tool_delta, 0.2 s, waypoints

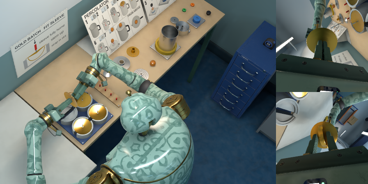R -95 1566 949, -51 33 -79, 50 -63 -59, 26. L -124 1567 917, 66 0 75, -49 76 42, 2. Base. Camera 2559, 11 84 53, 99 -13 0

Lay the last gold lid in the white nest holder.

R500499488500500500500 L500500495498503501498 B500500500
